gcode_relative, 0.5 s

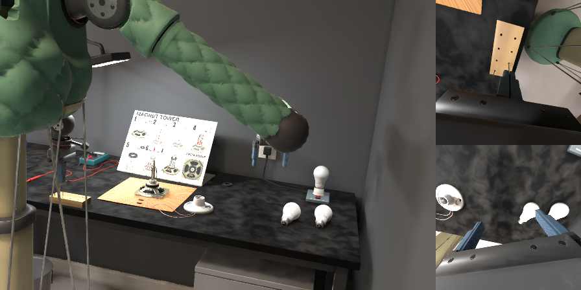R 672 -610 201, 0 0 -100, 47 -88 0, 110. L 439 114 93, 0 0 -100, -100 1 0, 1. Base. Camera -1024 -777 659, 95 21 -23, 23 -97 8

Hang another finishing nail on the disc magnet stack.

T1 G91 G1 X0.5 Y-0.3 Z-0.5
T2 G91 G1 X70.3 Y-65.1 Z26.6 A-0.5 B0.0 C0.1 S0.0
